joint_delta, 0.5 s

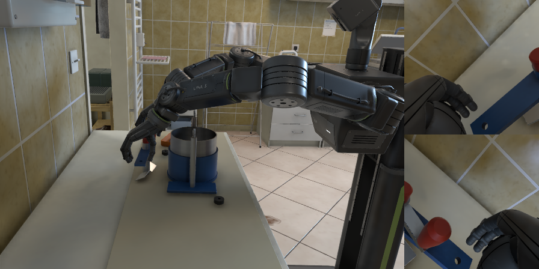R joints 103 16 -113 67 77 -55 60, 685 -64 911, 0 0 -100, 100 0 0, 42, tips 13 12 105, 18 67 105, 3 66 105, -11 67 102, -23 69 92. L joints 109 25 -124 73 84 -47 56, 684 146 910, 0 0 -100, -100 -1 0, 41, tips 13 -13 104, 18 -66 105, 3 -66 105, -11 -67 102, -23 -68 92. Torso joints 625. Base. Camera 538 997 1275, -3 -95 -32, -100 1 4

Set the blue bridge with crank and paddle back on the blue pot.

R490495480500493521516471t501516497i500490499m500492499r500489500l500488500 L483499493501479516518472t501483498i500511499m501508500r500511500l500512500 T501 B500500500
